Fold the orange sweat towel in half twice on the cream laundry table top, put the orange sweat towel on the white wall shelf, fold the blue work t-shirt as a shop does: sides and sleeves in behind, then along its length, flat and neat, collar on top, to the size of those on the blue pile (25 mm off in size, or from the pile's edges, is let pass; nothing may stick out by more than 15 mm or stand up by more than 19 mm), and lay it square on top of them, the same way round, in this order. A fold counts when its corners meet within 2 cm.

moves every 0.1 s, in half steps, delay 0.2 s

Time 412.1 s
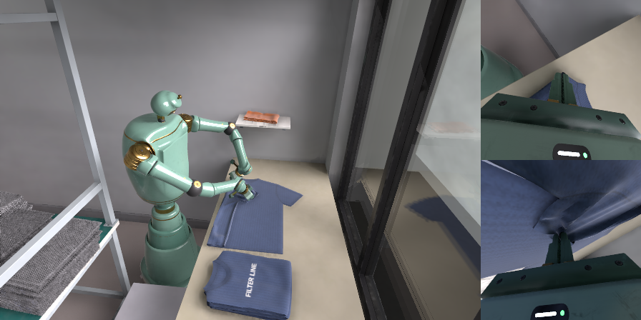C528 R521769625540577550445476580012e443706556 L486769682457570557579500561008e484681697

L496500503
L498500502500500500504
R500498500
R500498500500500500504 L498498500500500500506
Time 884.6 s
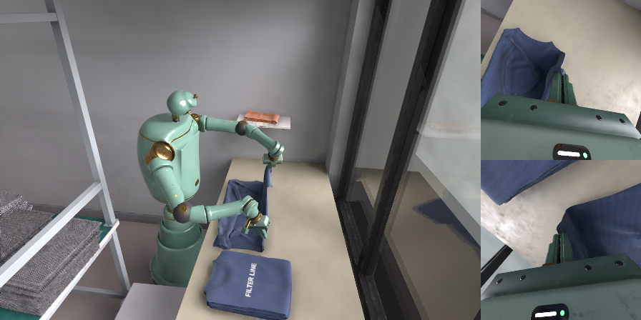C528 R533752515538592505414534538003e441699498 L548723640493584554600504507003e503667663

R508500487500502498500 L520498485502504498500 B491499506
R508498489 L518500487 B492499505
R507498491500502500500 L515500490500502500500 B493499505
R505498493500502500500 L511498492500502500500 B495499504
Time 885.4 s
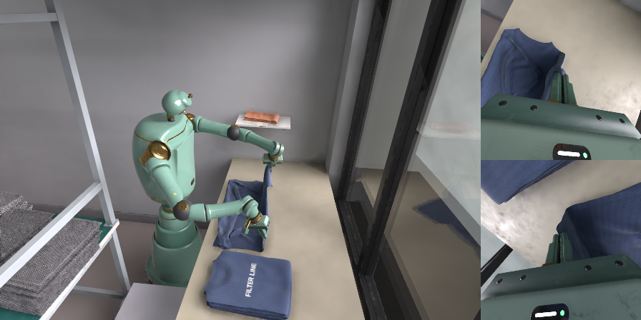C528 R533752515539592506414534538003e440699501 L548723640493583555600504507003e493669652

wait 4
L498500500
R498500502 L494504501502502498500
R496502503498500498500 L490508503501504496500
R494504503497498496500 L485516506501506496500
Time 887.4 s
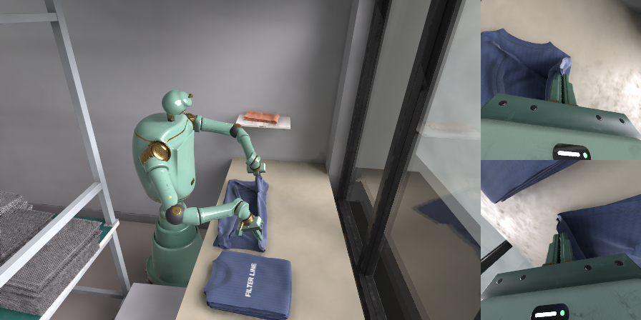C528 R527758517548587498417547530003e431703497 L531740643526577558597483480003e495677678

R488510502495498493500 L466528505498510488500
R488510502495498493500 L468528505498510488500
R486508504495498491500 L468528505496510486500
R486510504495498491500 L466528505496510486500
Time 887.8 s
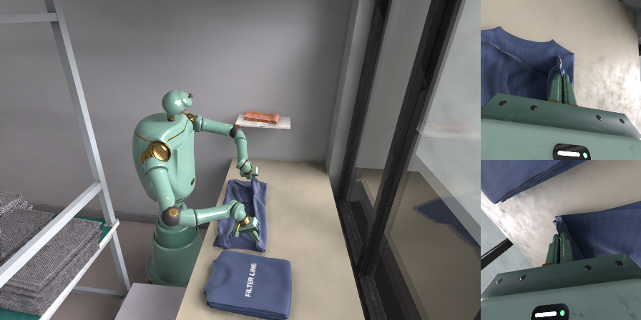C528 R525760517553585495419553527003e427704496 L524746644537575555593475472003e494681682

R488508502495498491500 L466528505496510486500e490526516
R488508502497498492500 L470526504496508488500
R488506502497498494500 L474520504497506490500
R492506501497498494500 L480516503497506492500
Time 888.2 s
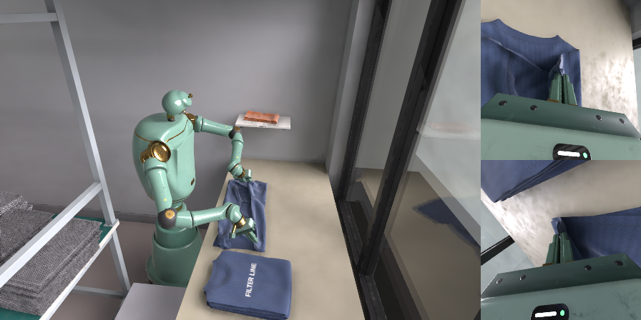C528 R522762518559580493423559523003e423706496 L516753645548572550587465466003e492685685

R494504501 L486510502499504494500
L492506503499502496500
hold
hold
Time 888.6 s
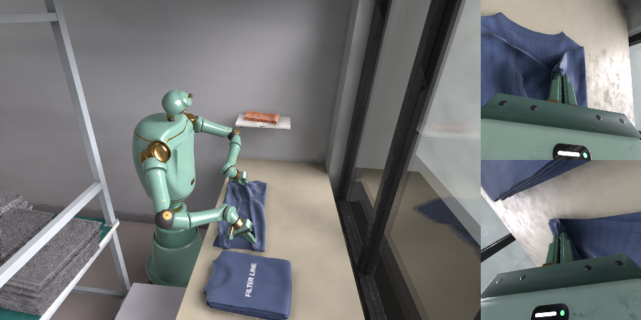C528 R520763518561579492424561522003e421706495 L513756645554570547584460464003e492688686

hold
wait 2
R498500500498500498500 L496502501
R496502501 L494504501498502498500
R494502503500498498500 L490508501498504498500
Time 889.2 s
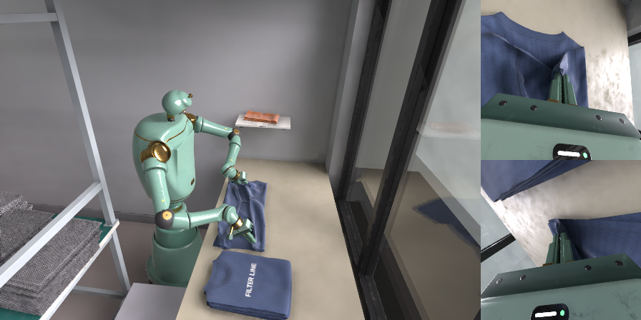C528 R520763518562578492424562521003e421707495 L513756646554570546584459464003e492688686

R494504503499498496500 L486510502497504496500
R492506501497498494500 L482512503497504496500
R490506501497498494500 L480514503495504497500
R490506503497498494500 L478514503495506497500
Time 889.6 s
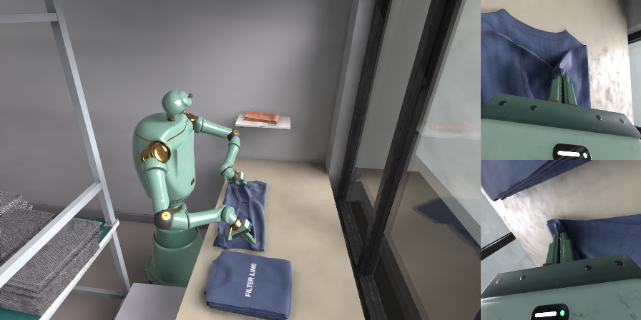C528 R519765519564577492426564520003e419707495 L510758646557570543582457462003e491689687

R490506503 L478514501495506497500
R492506501497500496500 L478514501495506497500
R492506501497498494500 L478514501495506497500
R490508503497498494500 L478512501493506497500
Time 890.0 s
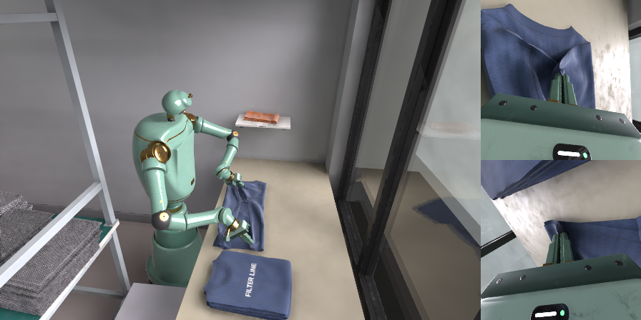C528 R517766519566574491428567518003e417708495 L505762646560570538579453461003e489692689

R490506501497500494500 L478512503493508497500
R492506501 L478510503496508499500
R494504501499500496500 L482508501496506499500
R494504501 L486506502496504499500
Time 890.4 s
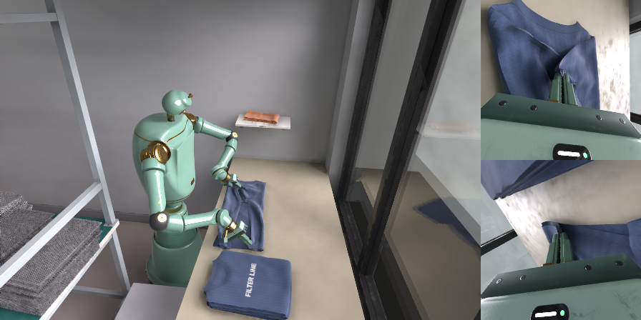C528 R515768519569572490430570516003e414709495 L501764646564570532576450458003e488695691

R496504501500500498500 L490504501
R498500500
hold
L500500500
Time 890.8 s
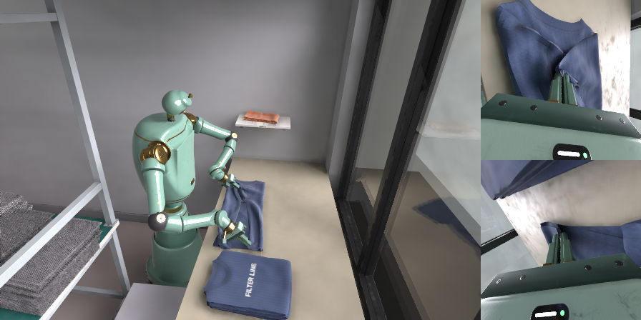C528 R515768519570571490431571516003e413710496 L499765647565570530575449458003e487696692

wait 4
L498500500500502500515
hold
hold
hold
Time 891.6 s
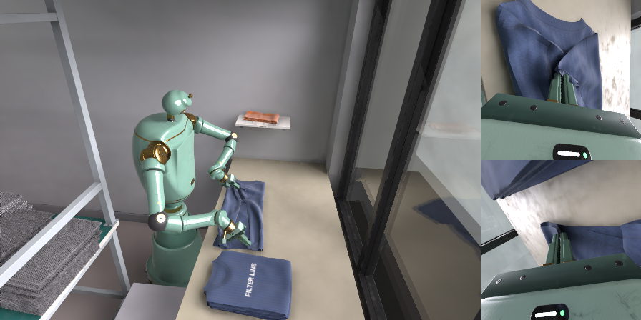C528 R515768519570571490431571516003e413710495 L498765647565570529575449457018e487696692

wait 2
L494494501
L488488498500500498503
L481482497
L479480493500498500503
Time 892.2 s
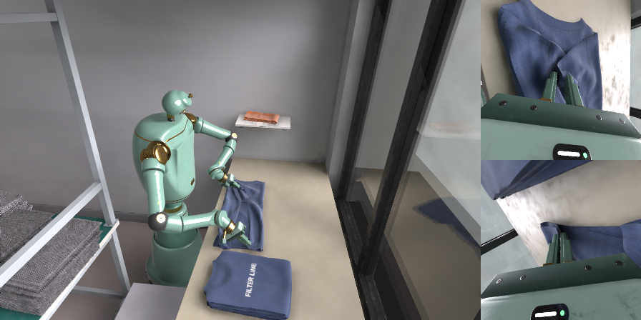C528 R515768519570571490431571516003e413710495 L497764646565570529574448457020e487696692

L484476490501492506500
L492476487501488510500
L499476482502482512500
L505476479502478514504
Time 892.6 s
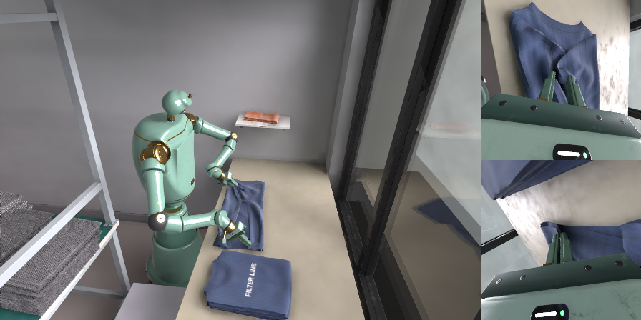C528 R515768519570571490431571516003e413710495 L494759644561572532578451461023e488695690

L507480479501476518500e519466467
L510484482501476518500e520460469
L510488482496476515500e513472480
L510492484492476513500
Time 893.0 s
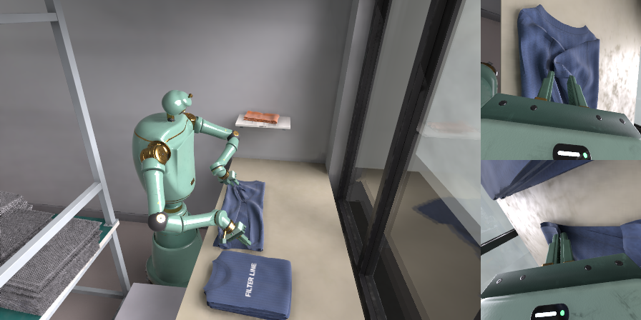C528 R515768519570571490431571516003e413710495 L496755640545578542589462475027e492688682

L510496486490476512500
L512496486490476512503
L512496484490476512500
L514494486490476512500
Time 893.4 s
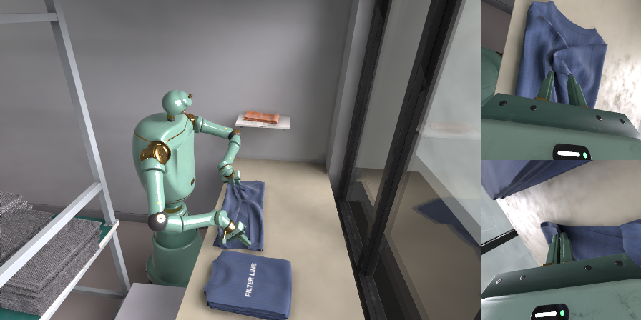C528 R515768519570571490431571516003e413710495 L498754637530585544595470494030e493686682

L514496486490476512500
L516498488490476512500
L516498488492476511500
L517498489492476513503
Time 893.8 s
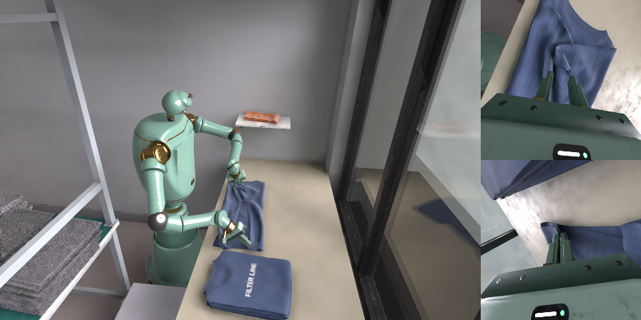C528 R515768519570571490431571516003e413710495 L501754634514590541597479514030e493686682

L515498490492480511500
L513498492491482509500
L511498494493486507500
L508500497497490505500
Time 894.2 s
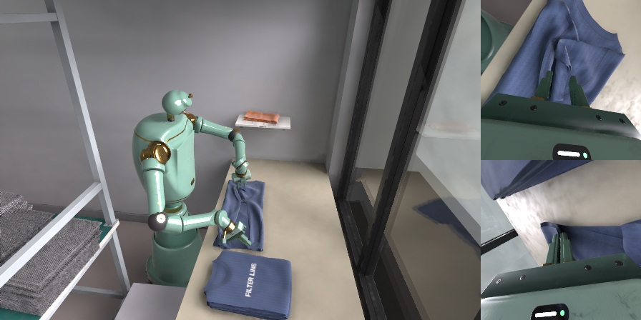C528 R515768519570571490431571516003e413710495 L505753631499593537595489530033e493686681

L504500499
hold
L500498502498500498500
hold
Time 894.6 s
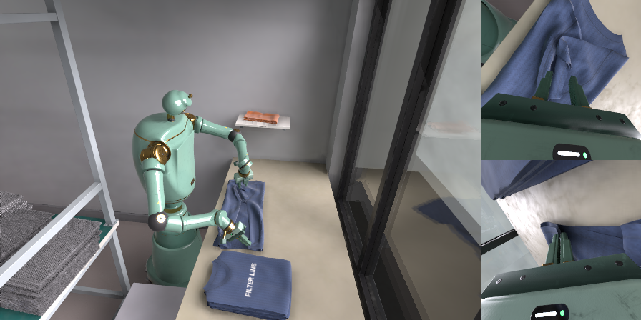C528 R515768519570571490431571516003e413710495 L506753631495593535593491535033e493686681

L498500500500500500500
hold
L502502498498500500500
L504504499496498501500
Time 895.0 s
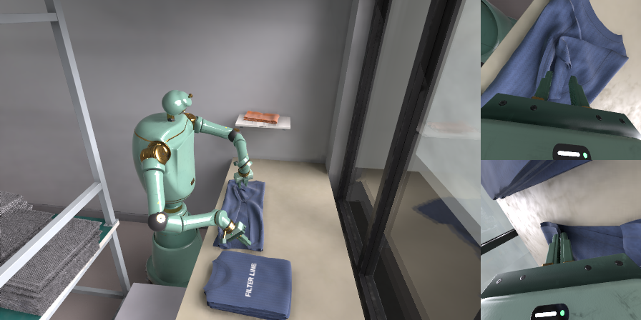C528 R515768519570571490431571516003e413710495 L506753631496594535593491535033e493686681

L508508499494496501500
L512512496490496501497
L511516494488496502500
L511516494486496502500
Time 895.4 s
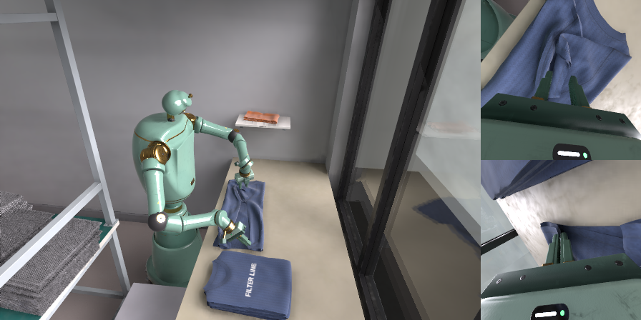C528 R515768519570571490431571516003e413710495 L508755630494595530593494537031e492688682

L514514496488496500500e490524514
L512512498490496499500
L508510499492496501500
L506506497494498501500
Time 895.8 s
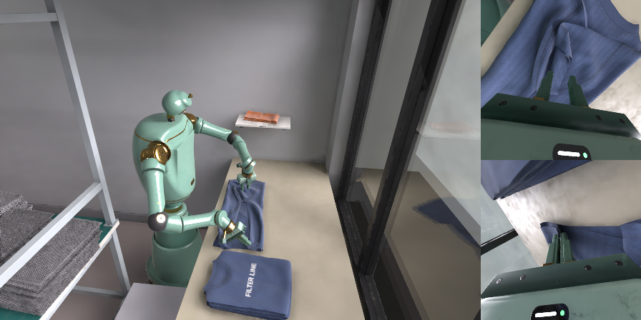C528 R515768519570571490431571516003e413710495 L510759629492597522591498541030e490693685

hold
hold
L500500500
hold
hold
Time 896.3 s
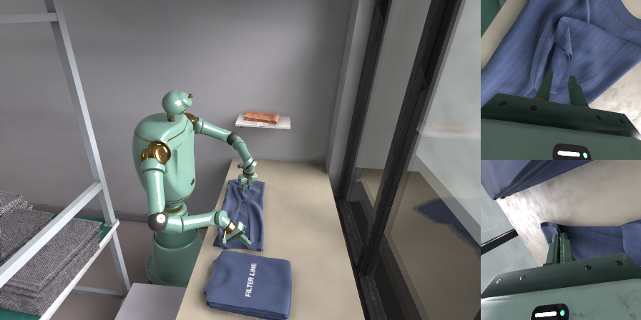C528 R515768519570571490431571516003e413710495 L511760629491598519591500541030e490693685

L498500500498502498500
L498504502498504498500
L499508504495506497500
L501510506493508495500
L501510506493510495500
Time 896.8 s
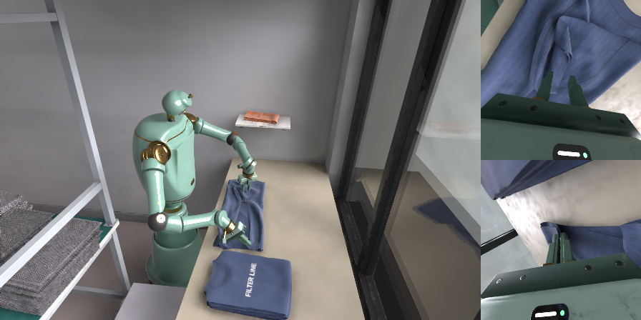C528 R515768519570571490431571516003e413710495 L511761629493598517592499539030e489695687

L499514504493510495500
L498516502491510493500
L500514502491510493500
L500514502495508495500
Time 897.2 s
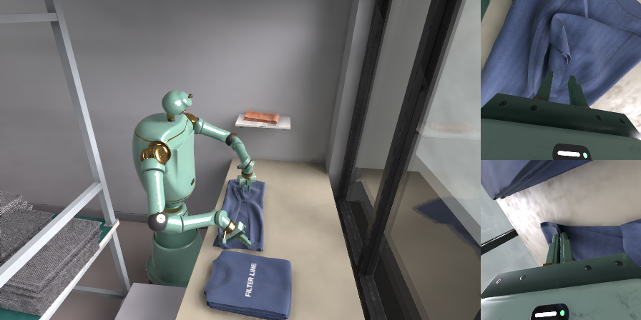C528 R515768519570571490431571516003e413710495 L511764630498599512595498532030e487697691

L498516500498504498500
L498516498
L500512500
L498508500
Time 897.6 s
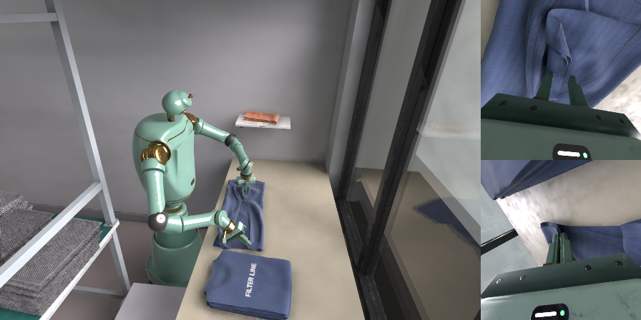C528 R515768519570571490431571516003e413710495 L511767630501600509596497529030e485700692

L498506500
hold
hold
hold
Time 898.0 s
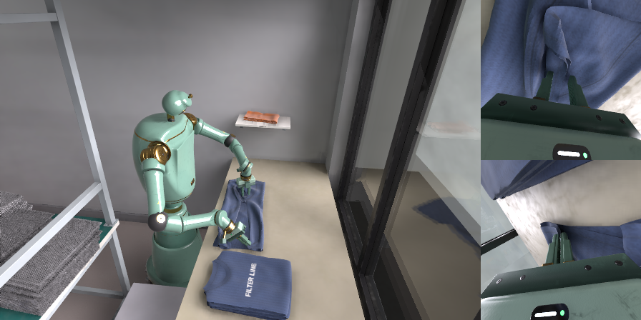C528 R515768519570571490431571516003e413710495 L511769630501600509596497528030e485700692

L500502502
L500506502500500500492
hold
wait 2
L498500500500500500490
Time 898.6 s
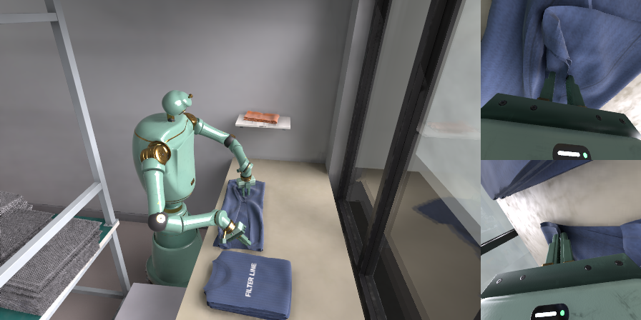C528 R515768519570571490431571516003e413710495 L511769630501600509596497528022e484701692

L498500498
L496500499500500500494
L496498499500500500494
L498500500
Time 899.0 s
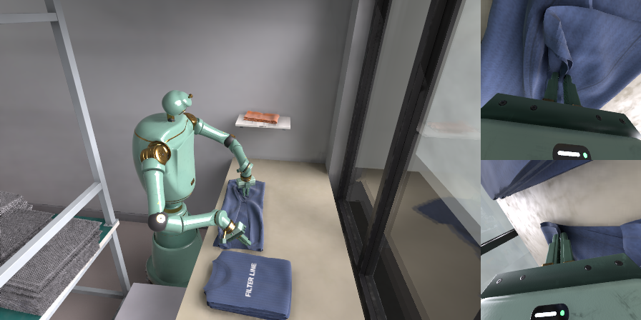C528 R515768519570571490431571516003e413710495 L511770630500600509596497528004e484701692

hold
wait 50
R502496500500500502500 L500492500
R506494499501500504500 L502486500502500498500
R510490499503500506500 L506478501504500497500
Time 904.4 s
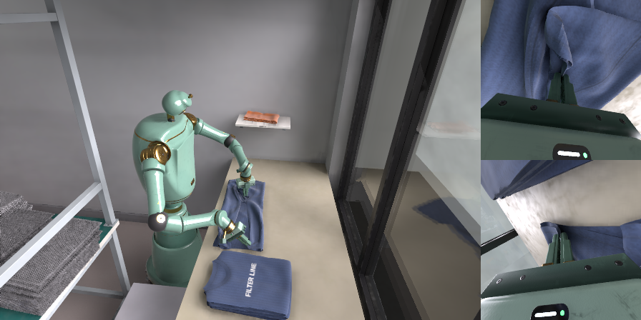C528 R515768519570571490431571516003e413710495 L511769630500600509596497528004e485701692

R510488499505502507500 L510472501504500499500
R514484498505502509500 L514466500506500499500
R514484500508502511500 L518464497506502499500
R516482498508502511500 L522464497506502499500
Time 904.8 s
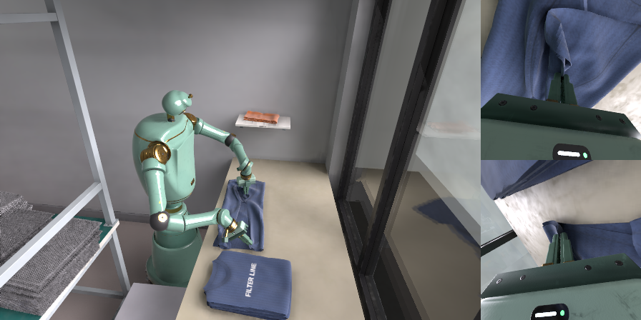C528 R517766519566575492427566519003e417708495 L513763630502599513596495528004e487697691

R516482498505502509500 L524466497506502499500
R514484498505502509500 L528468496508504499500
R514486498507502509500 L530468496508504499500
R514486496507502509500 L530470496506504499500
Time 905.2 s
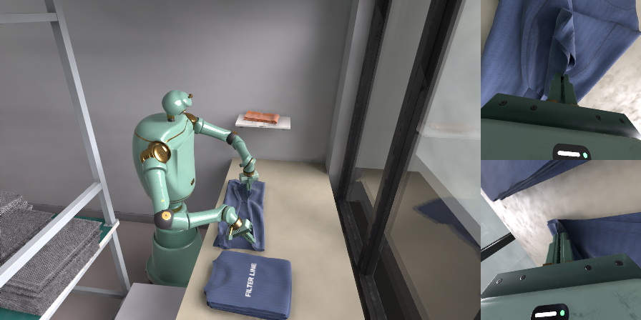C528 R521763519560579494423560522003e422706495 L517757630503599516596493526004e490692687

R514486498505504507500 L532470497506504497500
R514486498505504507500 L532470495508504497500
R514486498505502509500 L532470495508504499500
R514484496505502509500 L532470495506504499500
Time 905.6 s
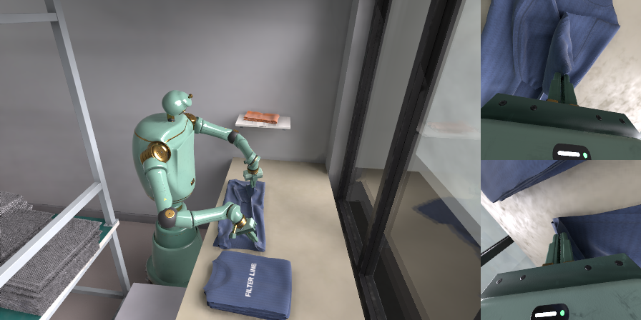C528 R524760518555583497420554527003e426704496 L524750629504598521597491523004e492688682

R514484498505502507500 L532470497506504497500
R514486500507502507500 L530470496504504497500
R516486498507504507500 L530470496504504497500
R516486496505504507500 L532470495506506497500
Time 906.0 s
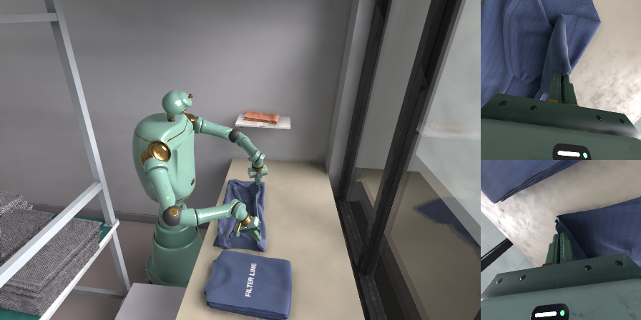C528 R527757517549587500417547531003e431702497 L532744628506596526597489519004e494684677

R516486498505502507500 L532472497506506499500
R516486500505502507500 L532472495504504499500
R514486498505502507500 L530472496504504497500
R514486498505502507500 L528474496506506497500
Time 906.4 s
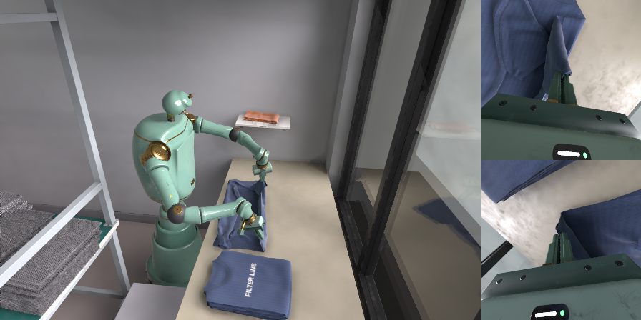C528 R531754517545589503416541534003e436701499 L538738627507595529598488516004e495680671

R512488498505502505500 L524476499
R508492499505502505500 L518482499502502498500
R506494499 L512488498502502498500
L506494499
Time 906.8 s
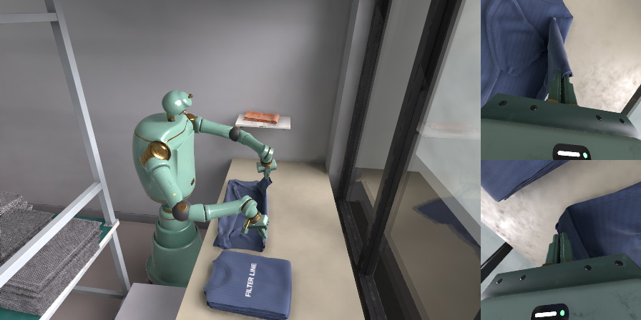C528 R533752516540591505414536537003e441699501 L544733626509595531598487512004e495677666

R500498500
L500498500
hold
hold
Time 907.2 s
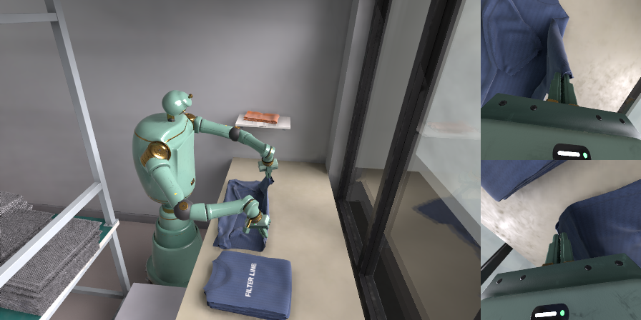C528 R534752516539592506414534538003e441699501 L545732626510594532598486511004e495677665

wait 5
R496500501 L494500501
R494502501498500498500 L486502502502500498500
R492506501495498497500 L478506501501498494500
R490508501495498497500 L474508502501498492500
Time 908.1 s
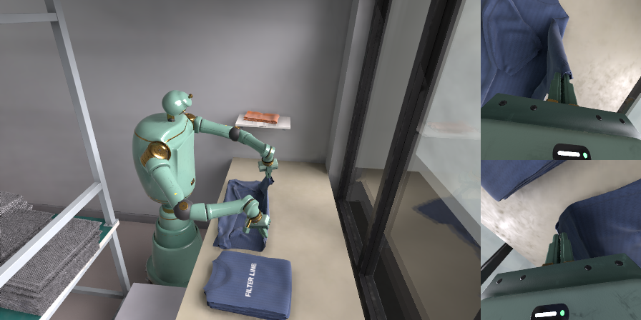C528 R534752516540592505414535537003e441699501 L544732626510594532598485511004e495677666

R488510502495498495500 L468510503501496492500
R488510502495498495500 L464512501503496490500
R488510500495498495500 L464516501503496490500
R488510500495498495500 L464516501501496490500
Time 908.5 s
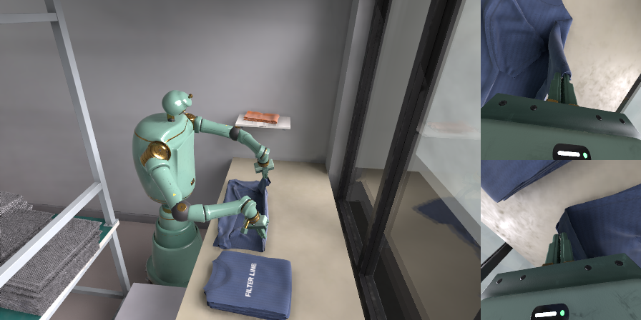C528 R532754517542591503415539535003e437700500 L539734626516593533597479514004e495678672

R488510502493498495500 L466518503498496488500
R490508503493498493500 L466518503498496486500
R490508503493498493500 L466518503498496488500
R490510501495498493500 L466518501496498488500
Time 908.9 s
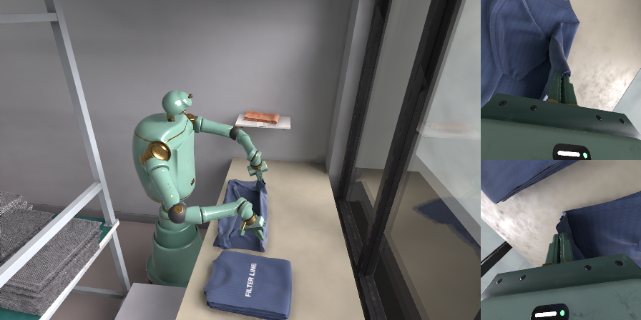C528 R530756517546589500416544532003e434702498 L531738626524591533594470516004e495680677

R490510501495498495500 L468520501496496486500
R488508504495498495500 L468522503498496486500
R490508503495498493500 L468522503498498488500e493520509
R490510501495498493500 L468520503499500490500
